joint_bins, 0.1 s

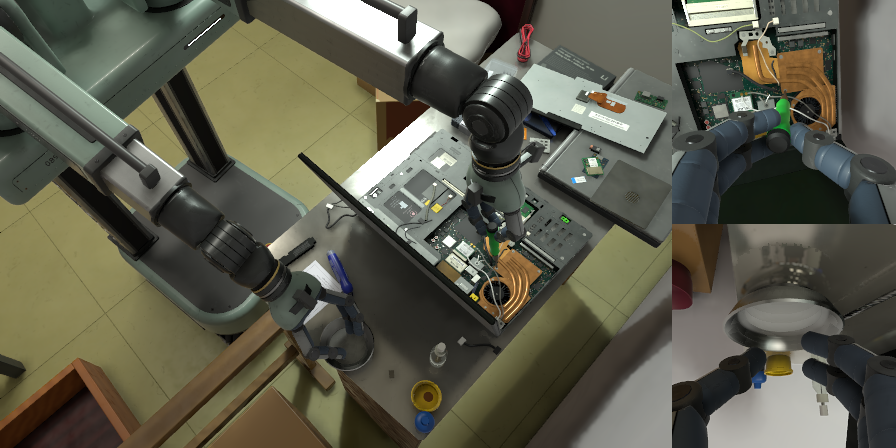R joints -3 70 70 9 -25 -102, 681 -124 45, 70 10 -71, -15 99 -1, 26, tips 0 -22 146, 12 21 146, -12 21 147. L joints -3 89 266 0 -78 164, 782 132 138, 19 0 -98, 93 -32 18, 6, tips 0 11 145, 12 -11 146, -12 -13 146. Torso joints 636. Camera 864 -259 828, -36 32 -87, 78 62 -10

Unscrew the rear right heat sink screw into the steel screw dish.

128 128 128 128 128 128 53 128 128 128 128 128 128 128 128 128 128 128 128 128 128 93 0 128 128 128 128 128 128 128 128 128 128
